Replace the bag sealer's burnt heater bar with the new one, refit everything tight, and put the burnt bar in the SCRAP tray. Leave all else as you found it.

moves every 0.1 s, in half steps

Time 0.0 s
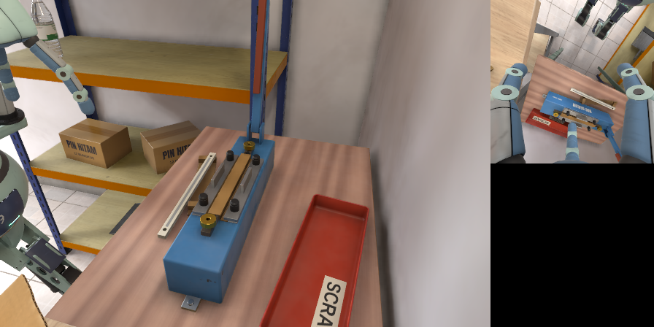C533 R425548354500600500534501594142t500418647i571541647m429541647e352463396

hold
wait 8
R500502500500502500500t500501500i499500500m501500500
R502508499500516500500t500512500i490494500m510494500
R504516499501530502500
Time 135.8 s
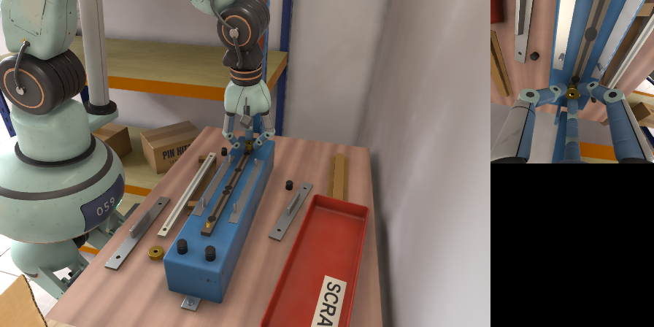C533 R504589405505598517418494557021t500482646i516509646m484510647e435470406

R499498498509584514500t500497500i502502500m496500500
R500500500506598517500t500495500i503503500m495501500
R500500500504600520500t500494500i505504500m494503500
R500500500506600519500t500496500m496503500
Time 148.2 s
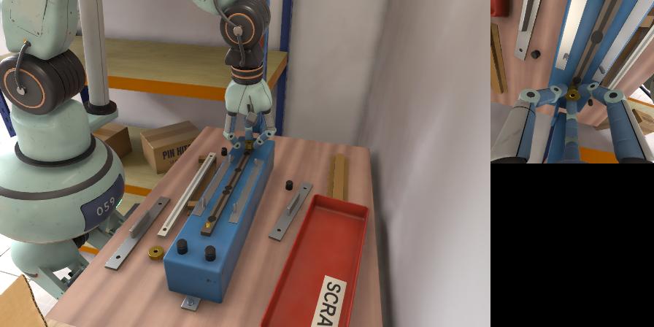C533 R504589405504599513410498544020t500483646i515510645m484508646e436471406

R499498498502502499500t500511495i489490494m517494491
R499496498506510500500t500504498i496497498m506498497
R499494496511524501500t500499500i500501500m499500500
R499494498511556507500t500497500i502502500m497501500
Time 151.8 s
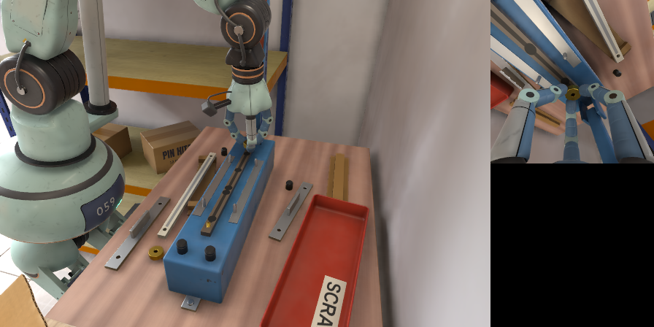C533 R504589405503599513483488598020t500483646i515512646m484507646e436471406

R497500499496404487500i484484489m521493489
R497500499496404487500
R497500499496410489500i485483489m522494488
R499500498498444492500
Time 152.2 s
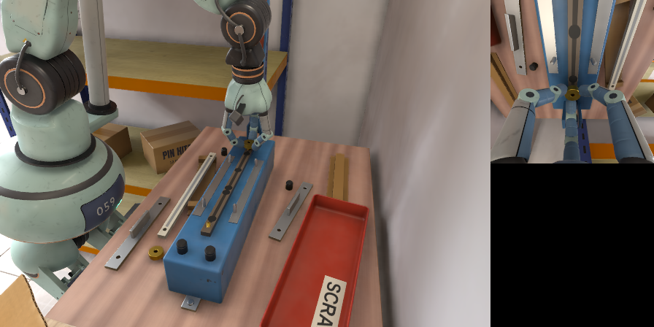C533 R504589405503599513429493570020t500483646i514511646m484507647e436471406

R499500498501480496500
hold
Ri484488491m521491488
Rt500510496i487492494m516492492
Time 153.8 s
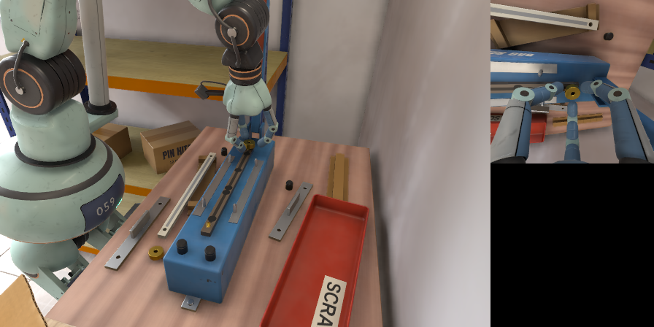C533 R504588405505598518565483574033t500476646i521512646m478513647e435470406

hold
hold
R501500502490500501500t500504501i495498500m505497500
R501502504478500505500i495497500
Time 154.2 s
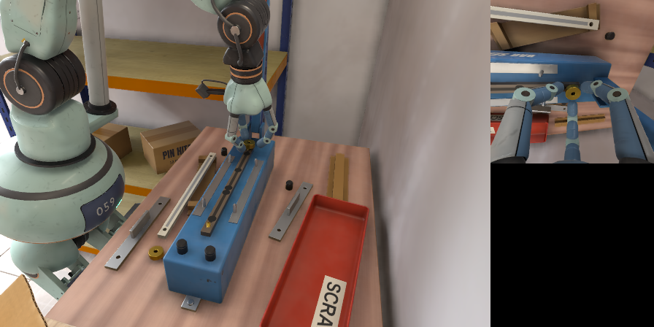C533 R504588405504599513566488574030t500478647i520512647m480512647e435470406

R502502506475500506500t500505500i495497499m505497499
R501502504477494506500t500506500i495497500m505497500
R501502502486466502500t500506500i499500500m505497500
R500502500494436502500t500502499i496498499m503498499
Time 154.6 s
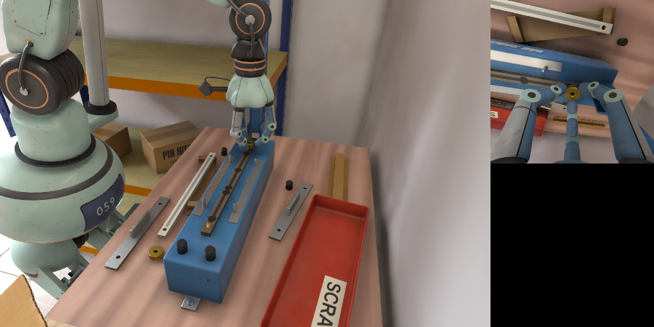C533 R504588405500600500558500582022t500482648i517510647m484509648e436471408

R500502500498420501500t500507496i490493494m510495494
R500502500500418500500t500511494i484489491m515492491
R497500499500418500500i485490492
R497500499500424500500t500512494i484489491m516492491
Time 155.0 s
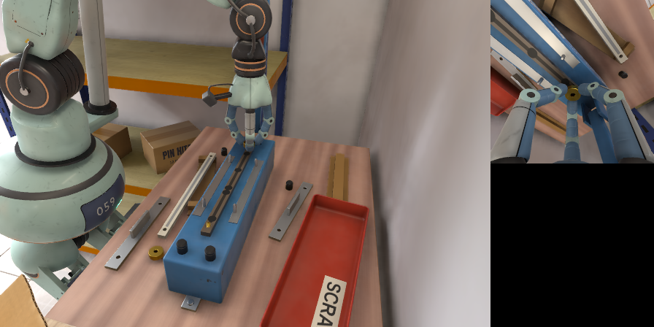C533 R504589405500600499493501600020t500483646i516510646m484509646e436471408

R500500500500454500500t500510495i487490492m515493492
R499500498500484500500t500511494i485489491m517492491
Rt500510495i487490492m515493492
hold
Rt500512494i484489490m517492490
R497496499t500513494i482487489m519491489
R498494501
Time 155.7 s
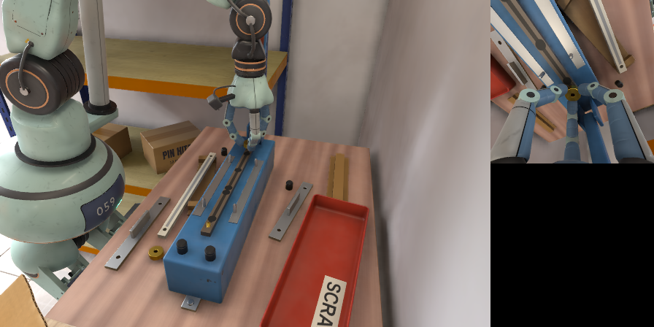C533 R504589405500600500479500598020t500483646i516510646m484509646e436471408

hold
R499494498i483488489
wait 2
R499498498500500500500t500507497i491494495m510495495
R499500498500506500500t500499500i499500500m500499500
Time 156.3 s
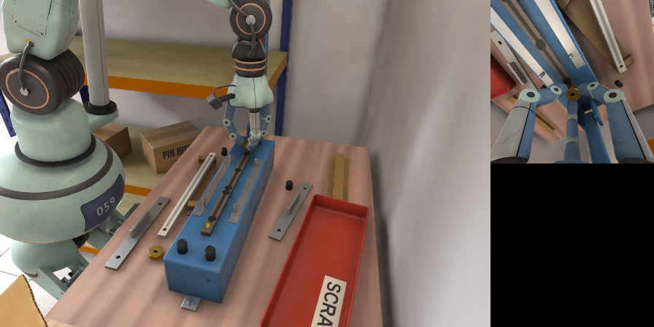C533 R504589405500600500479500598020t500483646i516510646m485509646e436471408

R499500498500534500500t500498500i502501500m498501500
R498500501500566500500t500496500i503502500m497502500
R500500500500580500500t500494500i505502500m496502500
R500500500500580500500i504502500m496502500
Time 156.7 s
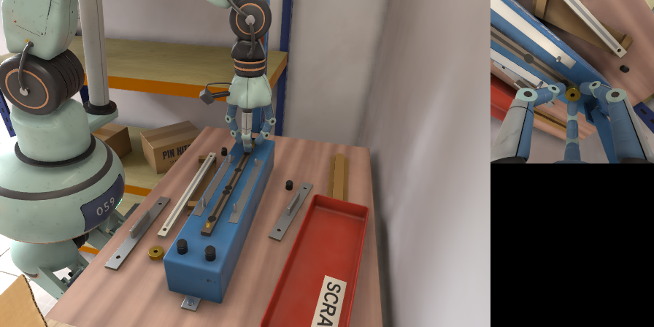C533 R504589405500600499512501599027t500480646i518511646m481511647e436471408

R500500500500580500500i502501500
R500500500500576500500
R500500500500548500500
R500500500500516500500
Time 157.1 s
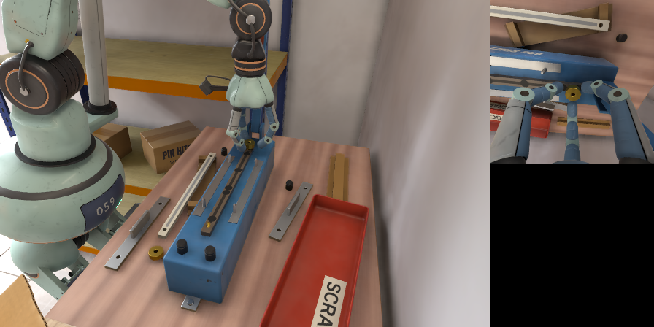C533 R504589405500600499565501576034t500476646i521513647m478513647e436471408

hold
hold
Rt500504500i496497500m505497500
hold
Rt500504500i496497500m505497500
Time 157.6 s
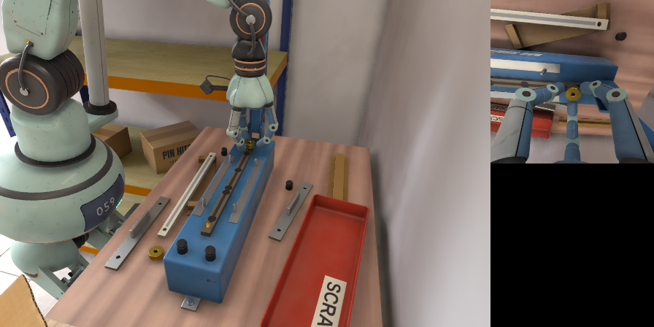C533 R504589405500600499566501575030t500478646i520511647m480512647e436471408

R501500502502496499500t500504500i495498500m505497500
R501502502502466499500t500504501i500500499m505497500
R500502500500436500500t500501500i498499499m502499499
R500500500498422501500t500506497i491494496m509496495
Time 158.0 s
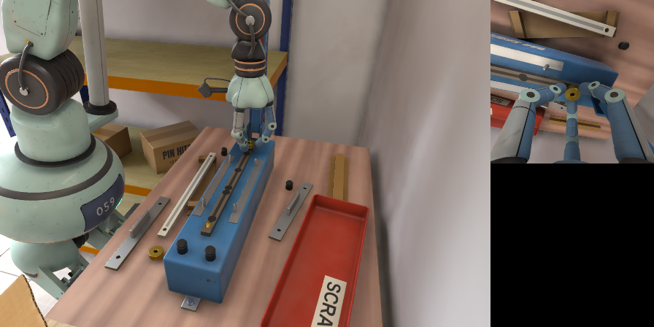C533 R504589405500600500552500586023t500481647i518511647m483509648e436471408

R500500500500418500500t500511494i484490492m516492491
R500500500500418500500t500514492i481488489m520490488
R500498500500424500500
R500498500500452500500t500513494
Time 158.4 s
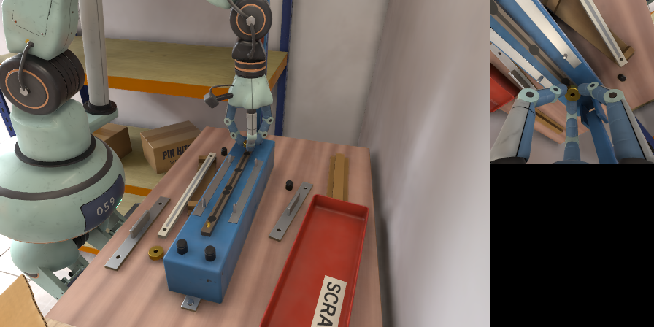C533 R504589405500600500487500599020t500483645i516509646m485508646e437471408

hold
hold
hold
R500498500
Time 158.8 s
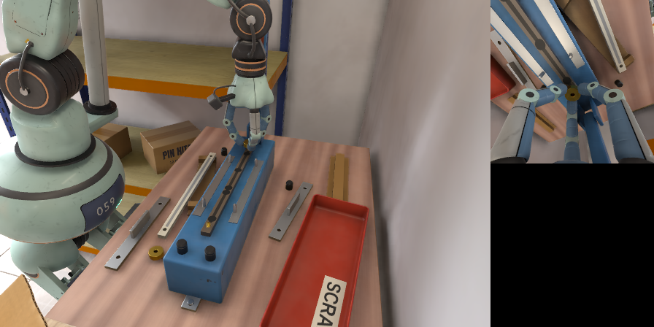C533 R504589405500600500480500598020t500482646i516509646m485508646e436471408

R500496500
R500496500
hold
hold
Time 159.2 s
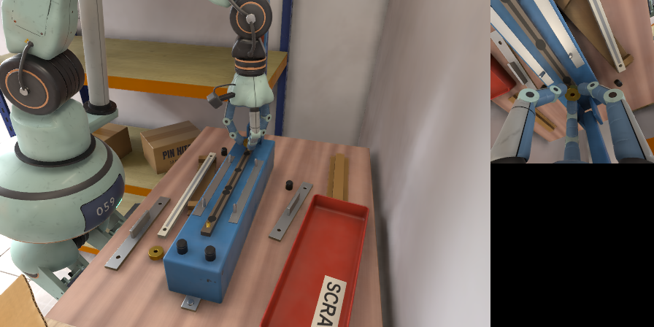C533 R504588405500600500480500598020t500482646i516509646m485508646e436471408

R500490500
R499482496m518491490
R493478484
R481476475
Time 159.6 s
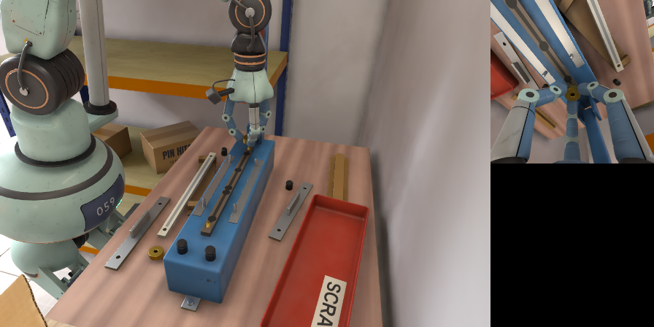C533 R504585404500600500480500598020t500482646i516509646m485508646e434470408

R450484483
R421494503
R412500533
R423500559
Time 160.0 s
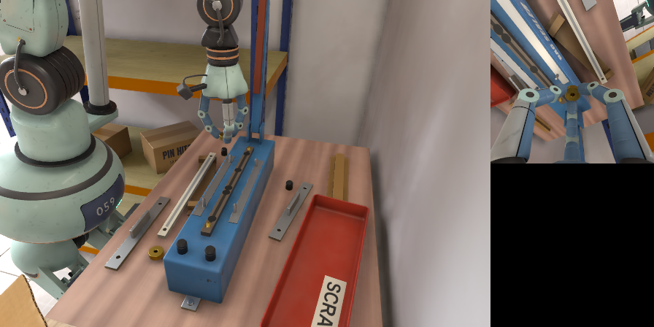C533 R489583405501600500480500598020t500482646i516509646m485508646e421465409

R460500583
R496500598
R519502603
R526502605
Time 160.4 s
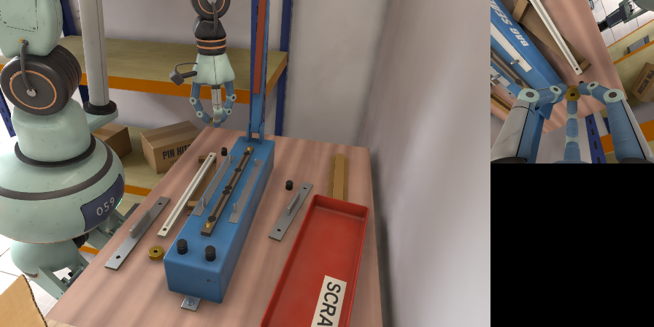C533 R486583425501600499480501598020t500482646i516509646m485508646e419465410

R526502605
R525508603
R525534591
R522564573
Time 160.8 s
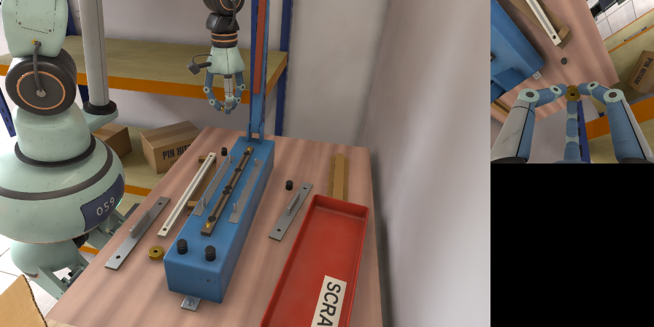C533 R491586446500600499480501598020t500482646i516509646m485508646e431468416

R514584544
R506592517
R501580504t500513493m518492490
R500564500500500500500
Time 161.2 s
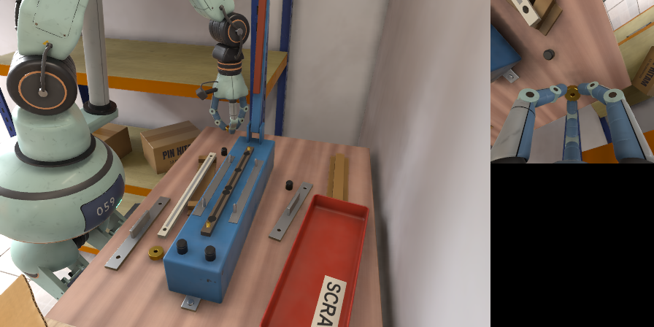C533 R493604451500600500480500598020t500482646i516509646m485508646e444475423

R503544501
R503526501
R500512500
hold
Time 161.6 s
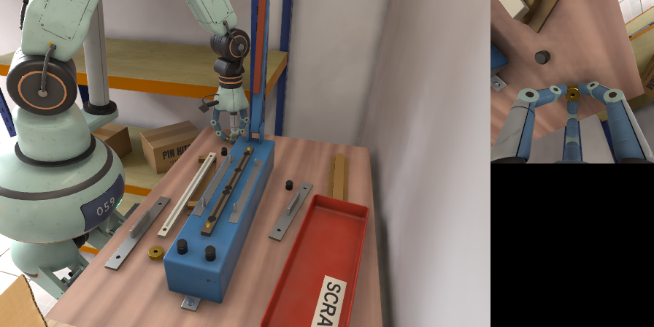C533 R493611452500600500480500598019t500483645i516509646m485509646e449478425

hold
Rt500510495i486491492m514493493
Rt500503499i495497498m505498498
Rt500499500i501501500m499501500
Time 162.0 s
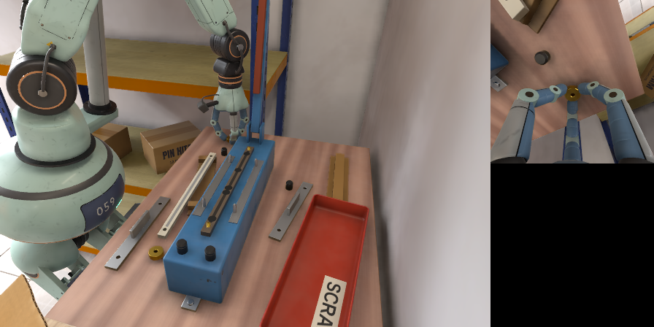C533 R493611452500600500480500598021t500482646i517509646m485509646e449478425

Rt500497500i502502500m497502500
Rt500496500i503502500m496502500
hold
Ri502501500m497502500
Rt500498500i502501500
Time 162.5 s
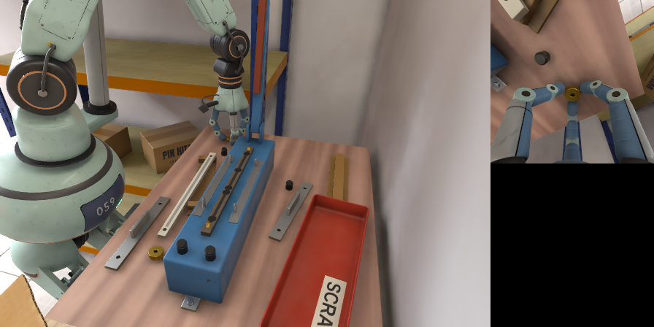C533 R493611452500600500480500598030t500478646i520512646m480512646e449478425

Rm498501500
Rt500498501
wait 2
R500482500
R499462498
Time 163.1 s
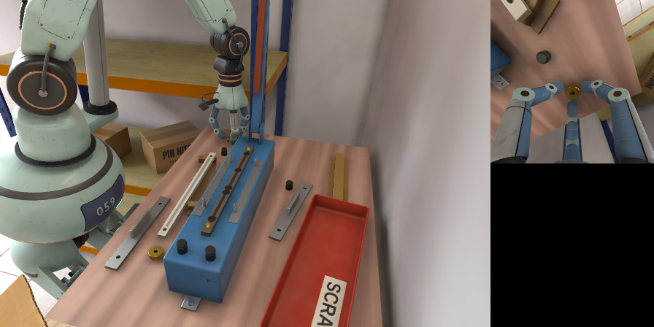C533 R493610452500600499480500598034t500475647i521512646m479512646e448477425

R499444496
R498434492
R495432485
R494440477
